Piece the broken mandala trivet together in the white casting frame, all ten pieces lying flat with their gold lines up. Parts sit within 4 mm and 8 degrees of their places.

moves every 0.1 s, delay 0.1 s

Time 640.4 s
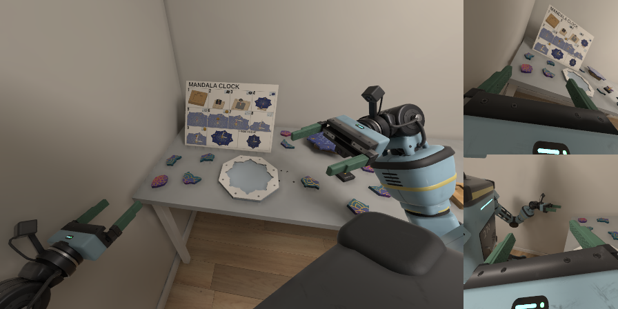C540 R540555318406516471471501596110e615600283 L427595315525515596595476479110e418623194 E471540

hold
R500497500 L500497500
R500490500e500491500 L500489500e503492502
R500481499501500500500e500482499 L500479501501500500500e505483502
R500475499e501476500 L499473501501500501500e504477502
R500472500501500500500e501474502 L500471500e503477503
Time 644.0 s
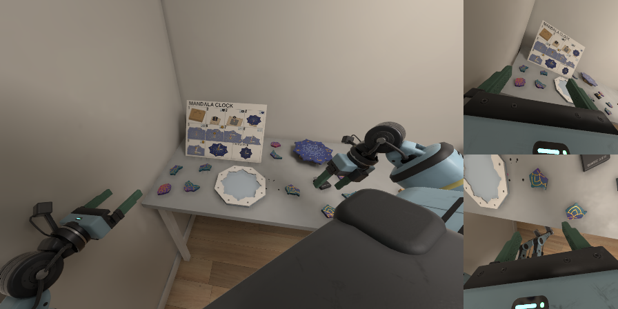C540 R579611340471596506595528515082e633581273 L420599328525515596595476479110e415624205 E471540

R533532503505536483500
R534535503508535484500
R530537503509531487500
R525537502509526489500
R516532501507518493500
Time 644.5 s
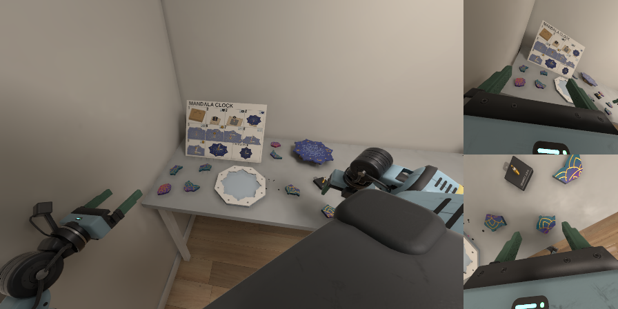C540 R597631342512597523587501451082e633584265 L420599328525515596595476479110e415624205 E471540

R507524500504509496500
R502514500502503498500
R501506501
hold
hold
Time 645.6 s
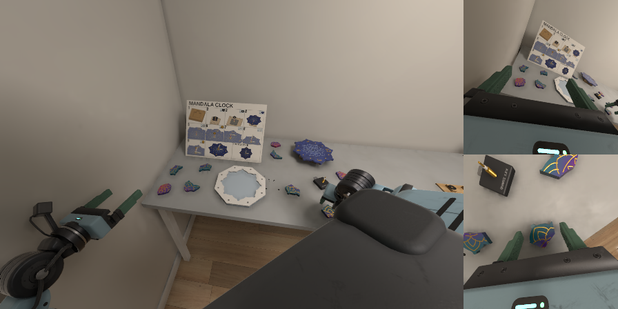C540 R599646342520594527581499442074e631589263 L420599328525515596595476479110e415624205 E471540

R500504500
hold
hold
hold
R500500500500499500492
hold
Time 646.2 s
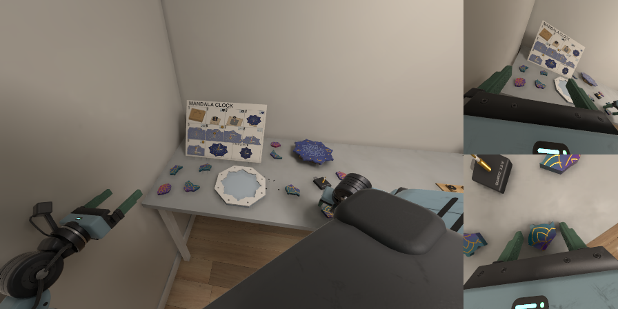C540 R599649342520594527582500442074e630590263 L420599328525515596595476479110e415624205 E471540

R500500500500500500492
hold
R500500500500500500492
hold
R500500500500500500492
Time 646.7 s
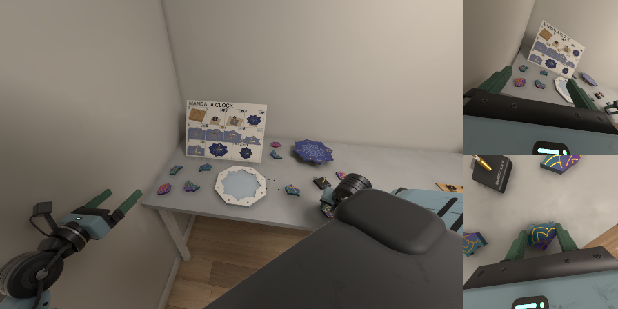C540 R599649342519594527582500442056e630590263 L420599328525515596595476479110e415624205 E471540

hold
R500499500500500500492
hold
R500500500
hold
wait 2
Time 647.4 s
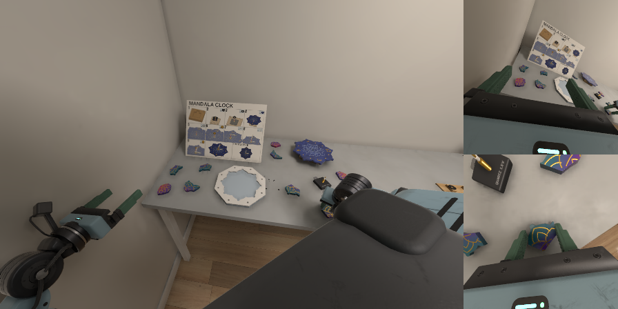C540 R599649342519594527582500443055e630590263 L420599328525515596595476479110e415624205 E471540

R500490500
R500480500500500501500
R500468500500500502500
R500459499501500503500
R500456499501500503500
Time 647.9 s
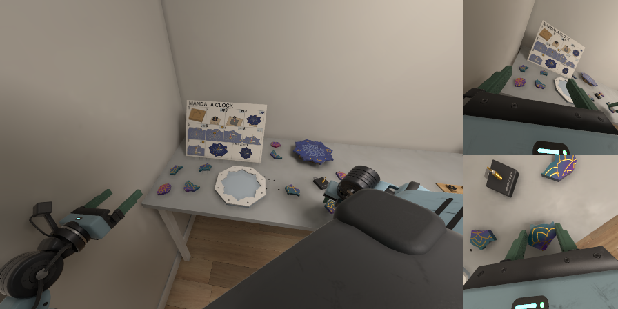C540 R599639342517595528582502443055e631588262 L420599328525515596595476479110e415624205 E471540

R500460499501499503500
R500466500501499502500
R500474500
R500486501
R500496501
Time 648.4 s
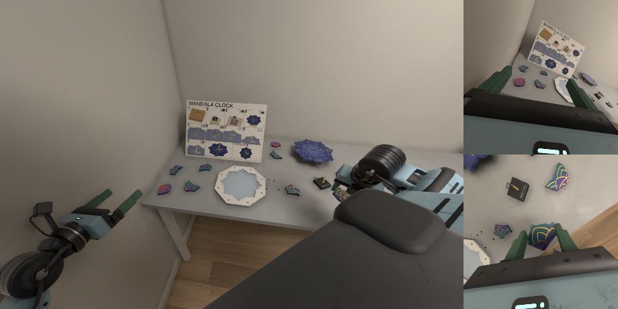C540 R599621342514595530582506443055e633586262 L420599328525515596595476479110e415624205 E471540

R500500500
R500500500500500501500
hold
hold
hold
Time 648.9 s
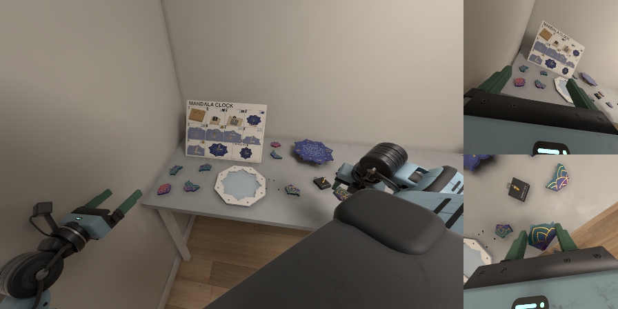C540 R599620342513595529582506443055e633586262 L420599328525515596595476479110e415624205 E471540

B500498500
B501495501
B501492501
B502488501
B502485502
B503482503
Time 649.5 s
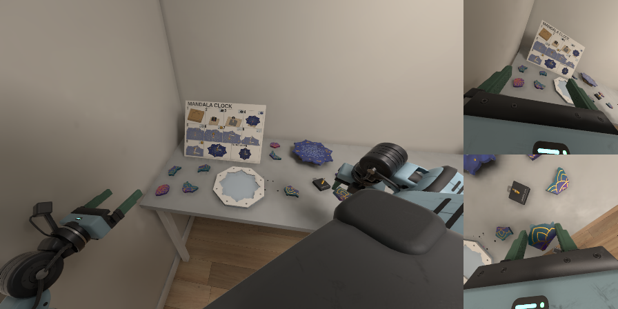C540 R599620342513595529582506443055e633586262 L420599328525515596595476479110e415624205 E471540

B503479503
B504475503
B504473503
B504471503
B504468504
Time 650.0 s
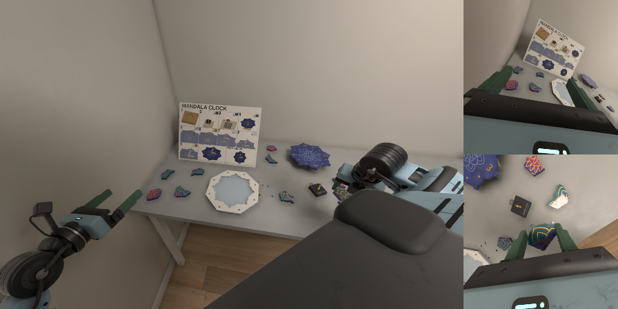C540 R599620342513595529582506443055e634586264 L420599328525515596595476479110e417624206 E471540

B505466504
B506465505
B506463505
B506462505
B505461504
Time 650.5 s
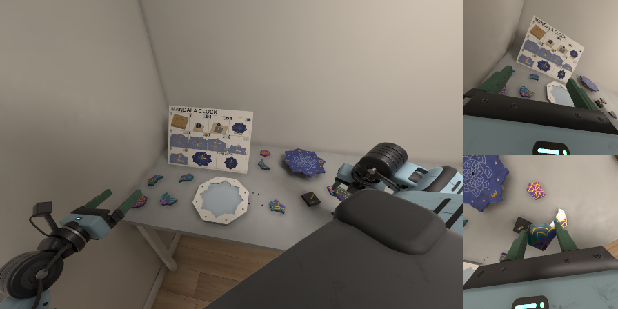C540 R599620342513595529582506443055e634586264 L420599328525515596595476479110e417624206 E471540

B505461505
B506461505
B506461505
B506461505
B506461505
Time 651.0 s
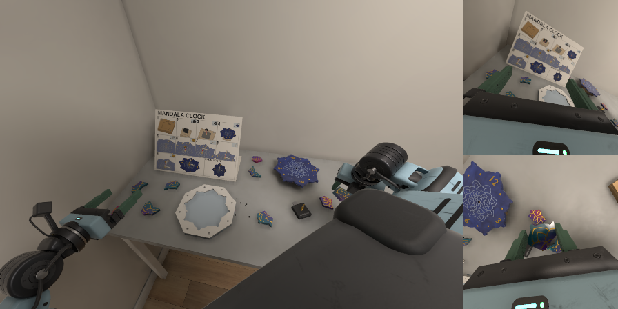C540 R599620342513595529582506443055e633586262 L420599328525515596595476479110e415624205 E471540

B506462504
B505464504
B505466504
B505467505
B505469504
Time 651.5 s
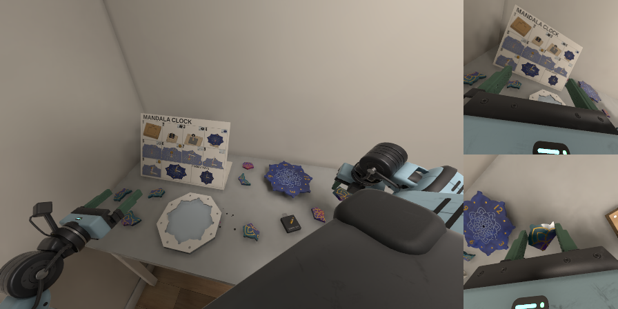C540 R599621342513595529582506443055e632586262 L420599328525515596595476479110e415624205 E471540

B504472504
B504475503
B503477503
B503480502
B502483502
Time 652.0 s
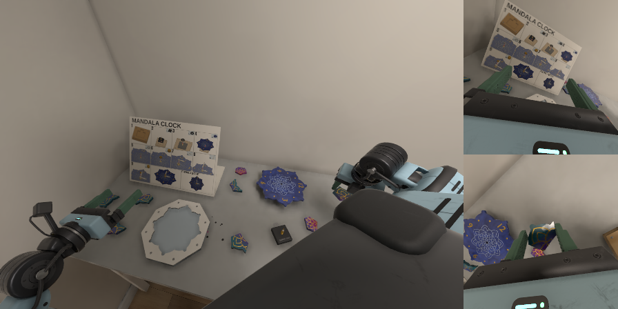C540 R599620342513595529582506443055e633586262 L420599328525515596595476479110e415624205 E471540

B502486502
B502490501
B501494501
B500497500
hold
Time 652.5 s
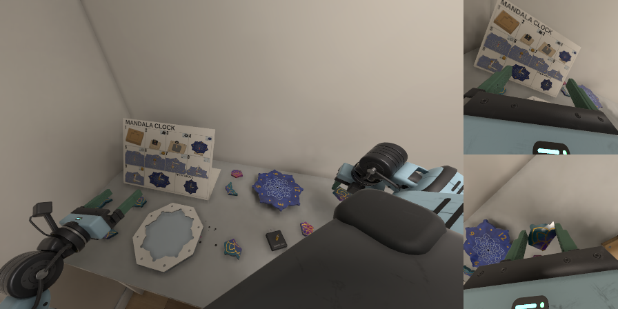C540 R599621342513595529582506443055e632586262 L420599328525515596595476479110e415624205 E471540

hold
hold
hold
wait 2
E512504
E537511
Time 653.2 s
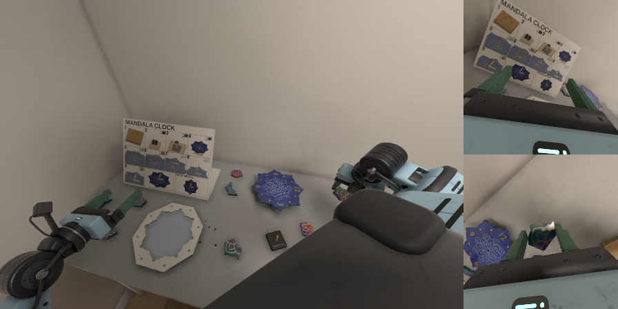C540 R599620342513595529582506443055e633586262 L420599328525515596595476479110e415624205 E471540

E564518
E577522
E566519
hold
hold
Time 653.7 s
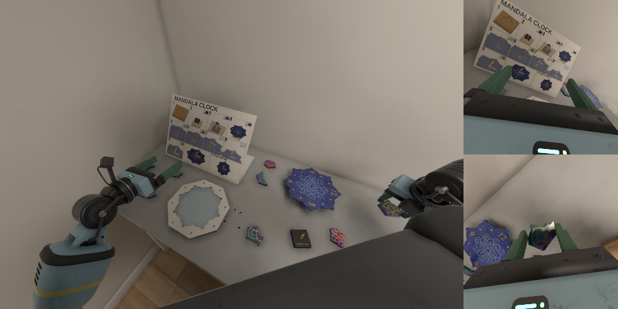C545 R626619310521595524563506423055e636584224 L451598347551515585585476453110e412622231 E488545

hold
hold
hold
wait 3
L502501500498501500500
L506503501495503501500e494495508
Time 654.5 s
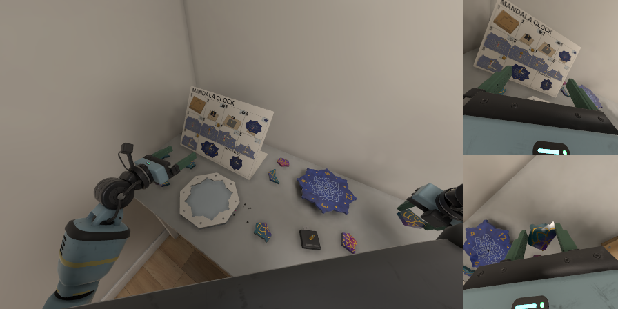C546 R631618302522595523558506419055e636584216 L459597350556515581582476448110e412622237 E491546

L510505502492504502500e489491514
L511508503489505503500e485488519
L510512503485505504500e482484522
L505515502482504506500e479479525
L498517501479501509500e477474527
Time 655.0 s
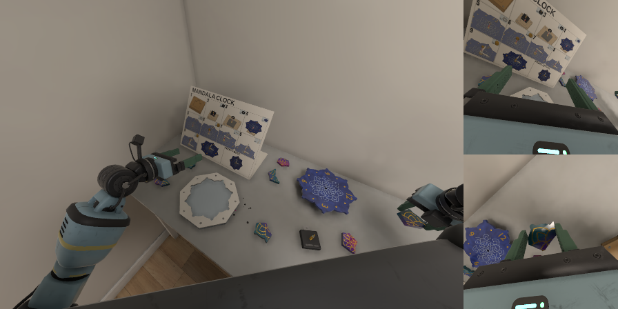C546 R631618302522595523558506419055e636584216 L464602351561534572579469447110e406617245 E491546

L488521501477498511500e475470527
L478520502476493512500e474466526
L466519501476489514500e474463524
L456515500478485515500e475462520
L448510499480482515500e477462516
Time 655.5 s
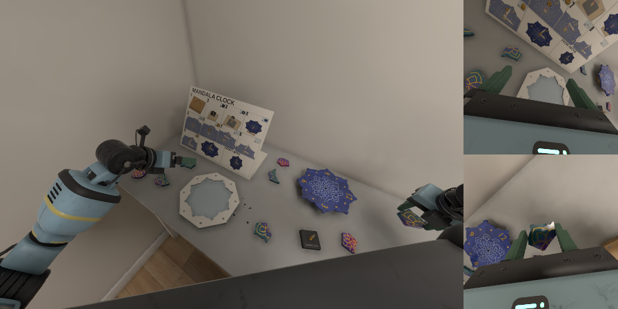C546 R631618302522595523558506419055e636584216 L452612352542573555591470471110e393600258 E491546

L445505498483480514500e480464512
L444500497485479513500e482467509
L448497495488480512500e485471506
L455495495491483510500e487476504
L465494496494486507500e491482502
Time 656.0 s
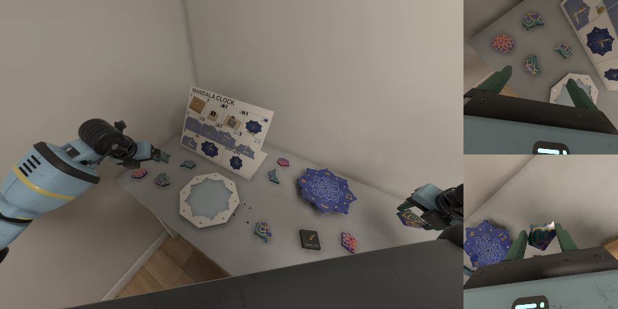C546 R631619302522595523558506419055e636584216 L424613351504591540599490513110e382582264 E491546

L477496496496490505500e494488501
L489497498
L497500499
hold
hold
R488502501499498500500
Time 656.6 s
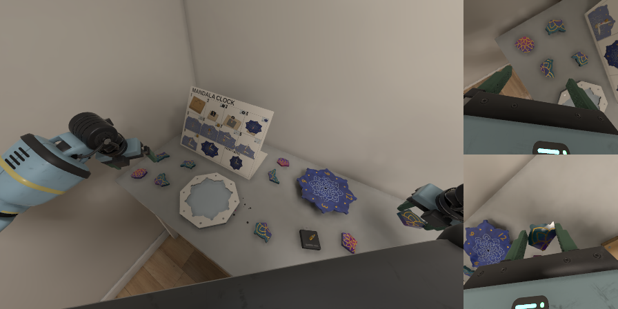C546 R631618302522595523558506419055e636584216 L415612349494593536597496525110e379576265 E491546

R473505503498494499500
R457507505495485498500
R446509507492476497500
R445509508491471497500
R448508508491468498500e515462549
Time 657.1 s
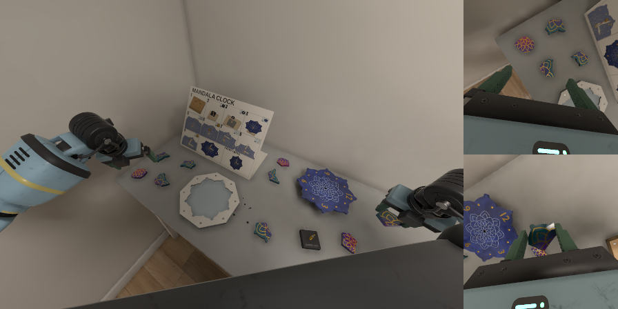C546 R615622304521596521573499432055e639579225 L415612349494593536597496525110e379577265 E491546

R457506506493472499500e511459546
R470504504496479500500e506464535
R479503503498484500500e502474525
R482503502498486500500e498498515
R482501503499487500500e495517508
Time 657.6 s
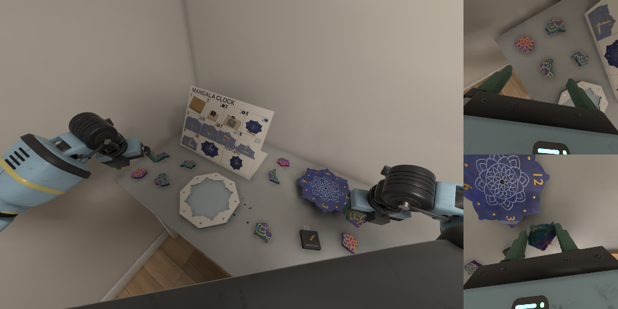C546 R596625306516597518595490469055e644560246 L415612349494593536597497524110e379577265 E491546

R481503503498487500500e494523508 L500501500
R478503504499483499500
R466504506500472499500
R454505508501463498500
R450505511503459497500
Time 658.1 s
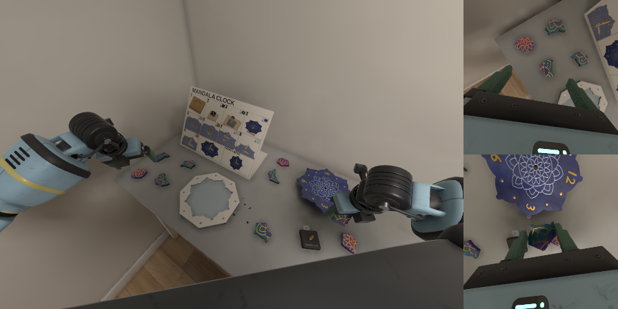C546 R583627308510597520599489505055e640574252 L415612349494593536597496525110e379577265 E491546

R451504511504458496500
R453504507504458495500
R453504504503458494500
R453504504501458493500
R454504505499458492500
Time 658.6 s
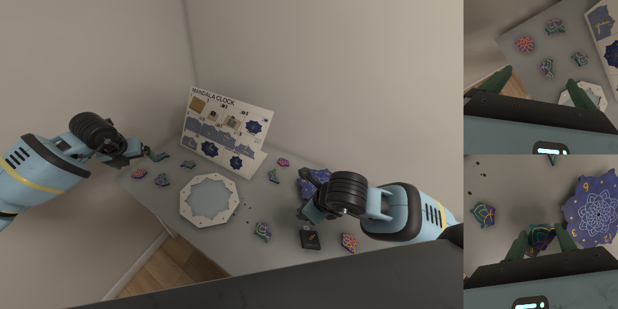C546 R557629312498596529566479572055e626591264 L415612349494593536597497525110e379577265 E491546

R455504505496459492500
R456504504492459493500
R456504504489459494500
R457504504487460495500
R456504503486460498500e460492536
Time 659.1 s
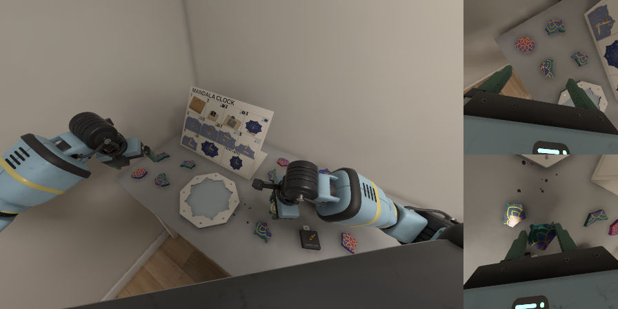C546 R533631315493598516495484599055e607596283 L415612349494593536597497525110e379577265 E491546

R455504503485460500500e460489533
R454505503485460503500
R450505502486461506500
R446506501488462508500
R444507501491464510500
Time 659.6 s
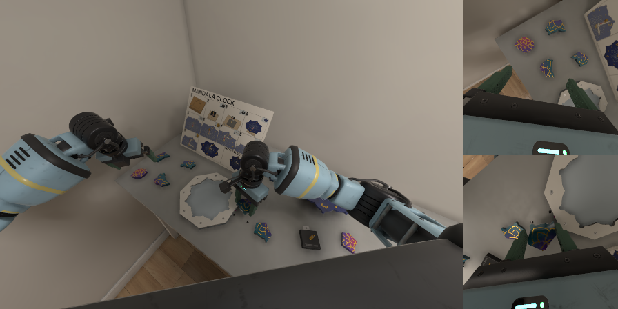C546 R508634316491598482429506570055e584593299 L415612349494593536597497525110e379577265 E491546

R447508502494471510500
R455508502497481507500
R468509501500491504500
R480508501
R491505501
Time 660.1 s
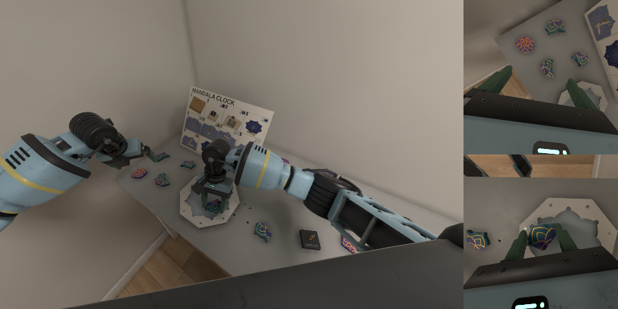C546 R483639317490594468405500531055e559591303 L415612349494593536597496525110e380577265 E491546

hold
hold
hold
hold
R499503498
R498506497
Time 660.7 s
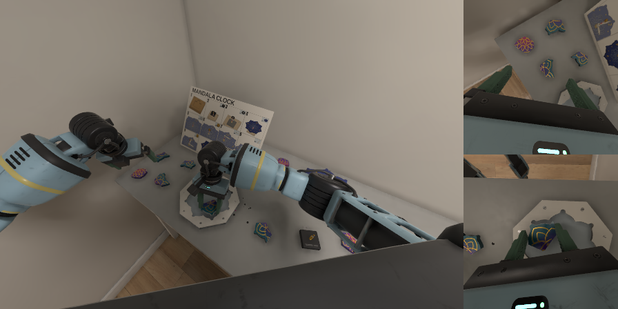C546 R480640318489594469405499531055e556591303 L415612349494593536597496524110e379577265 E491546

R498507497
R500505499
hold
hold
hold
hold
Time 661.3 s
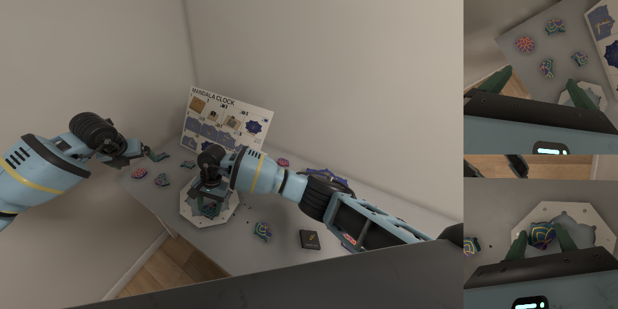C546 R480642317489594469405499531055e556592303 L415612349494593536597496524110e379577265 E491546

hold
R499501500
R499504500
R499504500
R500503500
R500502500
R500503500
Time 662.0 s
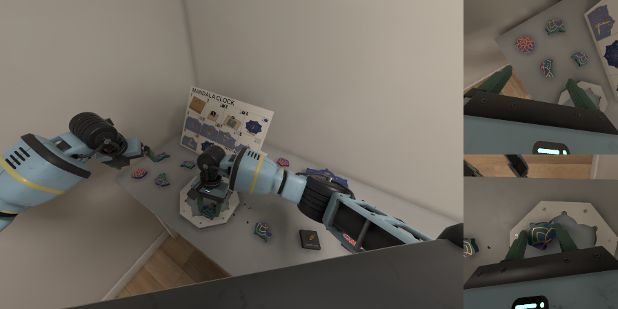C546 R480644317489594469405499531055e556592302 L415612349494593536597496524110e379577265 E491546

R500502499
R501502498
R501502498
R500503499
R500503500
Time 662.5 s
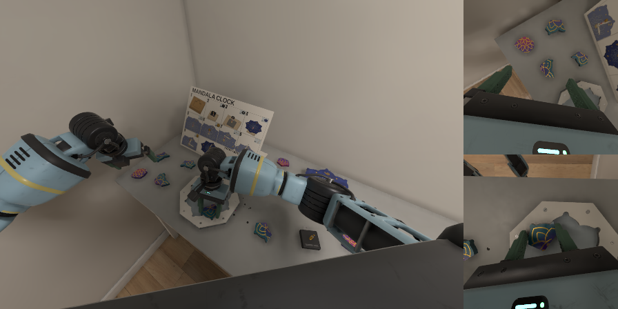C546 R480645316489594469405499532055e556593302 L415612349494593536597496524110e379577265 E491546

R500502500
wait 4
R500501500500500500514
R500501500500500500506
hold
hold
